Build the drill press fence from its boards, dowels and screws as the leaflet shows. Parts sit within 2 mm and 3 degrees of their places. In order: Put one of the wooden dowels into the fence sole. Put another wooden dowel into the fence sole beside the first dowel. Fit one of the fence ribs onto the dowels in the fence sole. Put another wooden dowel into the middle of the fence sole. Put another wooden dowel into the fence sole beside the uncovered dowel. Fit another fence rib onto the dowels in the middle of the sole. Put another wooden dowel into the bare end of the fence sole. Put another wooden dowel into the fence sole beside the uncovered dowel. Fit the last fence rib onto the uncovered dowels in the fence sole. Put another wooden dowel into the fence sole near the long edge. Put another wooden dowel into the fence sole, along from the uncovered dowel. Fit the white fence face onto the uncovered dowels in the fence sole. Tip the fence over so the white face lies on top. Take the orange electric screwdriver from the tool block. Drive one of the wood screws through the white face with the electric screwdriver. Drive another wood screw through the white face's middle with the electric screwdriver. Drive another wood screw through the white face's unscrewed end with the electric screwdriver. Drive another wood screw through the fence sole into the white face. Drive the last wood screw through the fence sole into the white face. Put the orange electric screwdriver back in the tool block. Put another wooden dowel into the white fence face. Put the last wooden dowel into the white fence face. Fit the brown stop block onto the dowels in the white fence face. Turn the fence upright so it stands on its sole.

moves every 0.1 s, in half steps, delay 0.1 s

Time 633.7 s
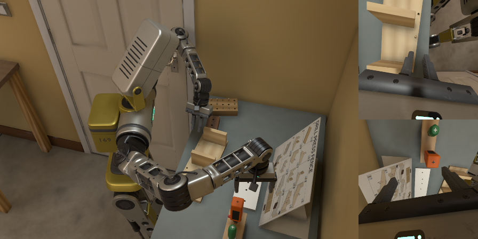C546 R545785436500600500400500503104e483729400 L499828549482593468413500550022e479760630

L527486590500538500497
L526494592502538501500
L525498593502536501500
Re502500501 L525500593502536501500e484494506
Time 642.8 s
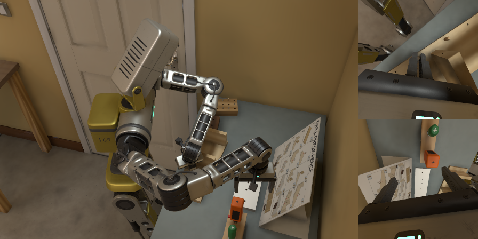C546 R545785436500600500400500503104e483729400 L486854515486592536593500536006e517777558

R508530537500504500500 L500502500498500499516
R513546562500506500500 L500500500
R514556578500508500500 L500494500
R514564585500510500500 L499470502
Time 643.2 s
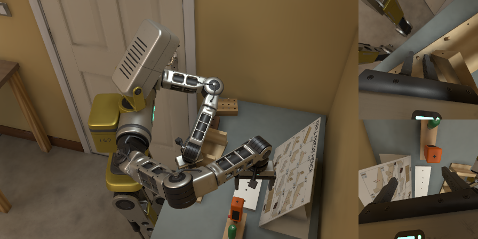C546 R547792446500600500400500507104e490730406 L486854515487593535593499536022e517777559

R514566585500510500506 L502446501500498500500
R514566585500510500500 L500444500498492499500
R514564588501510498500 L500454500500484497500
R515564586501510498500e546520566 L500448500499474494500
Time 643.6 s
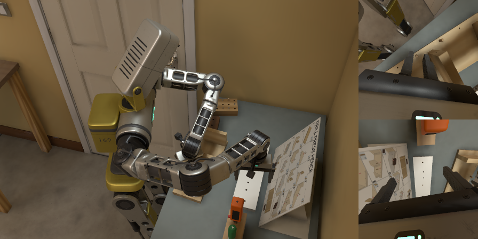C546 R550805462500600499401500513110e498733415 L486845515486593534592499539022e518772560

R514566585501508498500e546526571 L502434501497466493500
R515568584500508500500e542532573 L505426506499464492500
R514570581502510501500 L509428511499464492500
R514572578501510498500 L510430514499464492500
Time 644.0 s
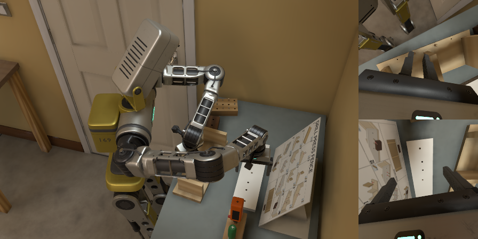C546 R553819480500600499402500520110e508738430 L487832516484594530581495558022e519764566

R513574575501510498500 L511430515499462492500e496452541
R511582564501510498500 L513428516500462493500e494452540
R507588549500510500500 L515430518499464494500e490454542
R503576527500506500500 L515432518497464493500
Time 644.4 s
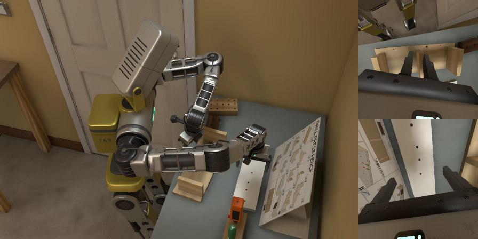C546 R556837497500600500404500528110e515753449 L489814519482596523559491580022e517752577

R501560508501504498500 L515432520499464492500
R503530500 L518432523499464492500
R500510497 L522434525499464492500
L525438530499464492500
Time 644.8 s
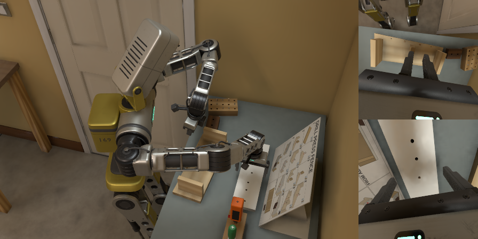C546 R556848499500600500405500531110e515758451 L493802523483597517538490592022e515745585

R500500500 L529442535499464492500
L532450542499462492500
L536458547499462492500e462478561
L541470550499464492500
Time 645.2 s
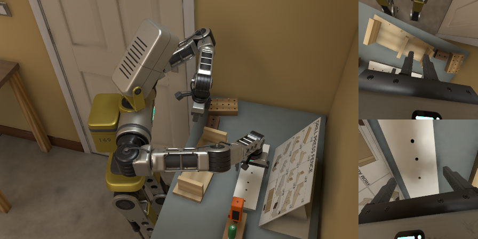C546 R556848499500600500405500531110e515758451 L499789531485598511510490599022e508739596

L544480555499464492500
L548492558499464492500
L548498558499464492500
L546500559499464492500
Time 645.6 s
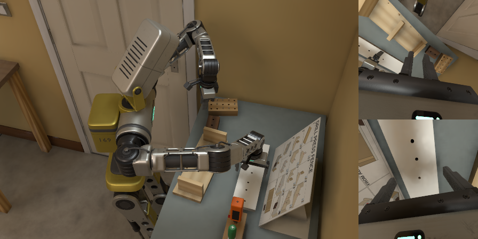C546 R556848499500600500405500531110e515758451 L509784544489599505479492598022e498740612

L546500559499464492500
L546500559499464492500
L548500558500464490500e465504532
L548500558500462490500
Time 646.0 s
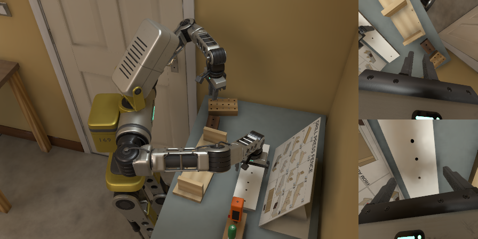C546 R556848499500600500405500531110e515758451 L518784555493600502457495590022e493742619

L546500556499464492500
L537500548499472494500
L526500536499480494500
L515500518501488496500
